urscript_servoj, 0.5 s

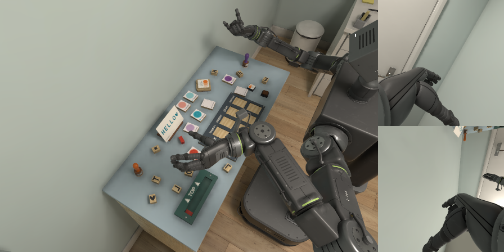R joints 31 41 -19 107 -13 15 -51, 598 -203 1185, 69 -2 72, 7 100 -4, 60, tips 13 -11 103, 13 88 104, 5 37 63, -8 34 56, -18 32 51. L joints 45 119 -23 143 -144 81 -16, 406 454 1254, 96 16 -23, 11 -97 -20, 81, tips 13 10 103, 18 -89 104, 3 -89 105, -11 -90 102, -24 -88 86. Torso joints 680. Base. Camera 213 699 1828, 31 -44 -84, -84 -54 -3
servoj([0.5378, 0.7109, -0.3321, 1.8615, -0.2286, 0.2544, -0.8854]) # right
rq_move(64) # right
set_thumb([0.013, -0.011, 0.103]) # right
set_index([0.013, 0.088, 0.104]) # right
set_middle([0.005, 0.037, 0.063]) # right
set_ring([-0.008, 0.034, 0.056]) # right
set_little([-0.018, 0.032, 0.051]) # right
servoj([0.7768, 2.0832, -0.3982, 2.4919, -2.5194, 1.4080, -0.2844]) # left
rq_move(0) # left
set_thumb([0.013, 0.010, 0.103]) # left
set_index([0.018, -0.089, 0.104]) # left
set_middle([0.003, -0.089, 0.105]) # left
set_ring([-0.011, -0.090, 0.102]) # left
set_little([-0.024, -0.088, 0.086]) # left
set_torso([0.680])
set_base([0.000, 0.000, 0.0000])

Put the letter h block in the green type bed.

servoj([0.4795, 0.9233, -0.3740, 1.9963, 0.7394, -0.4134, 0.0407]) # right
rq_move(65) # right
set_thumb([0.013, -0.010, 0.103]) # right
set_index([0.014, 0.089, 0.104]) # right
set_ring([-0.009, 0.034, 0.055]) # right
set_little([-0.017, 0.032, 0.051]) # right
servoj([0.7763, 2.0826, -0.4005, 2.4931, -2.5220, 1.4090, -0.2822]) # left
